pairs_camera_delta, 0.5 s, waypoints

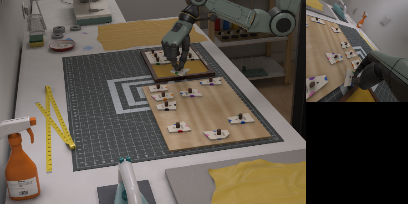R 97 -139 1929, 5 90 43, -73 33 -60, 0, tips 20 43 149, 22 69 150, 8 54 76, -13 51 67. Base. Camera 795, -5 -90 -44

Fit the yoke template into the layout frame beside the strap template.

position x=-22 y=-20 z=+44 rotation rx=+2.5 ry=+38.2 rz=+18.6 thumb thumb_x=+1 thumb_y=+11 thumb_z=-3 index index_x=+2 index_y=-11 index_z=-4 middle middle_x=+0 middle_y=+0 middle_z=+1 ring ring_x=+0 ring_y=+0 ring_z=+1 | base forward=+0 left=+0 turn_left=+0.0
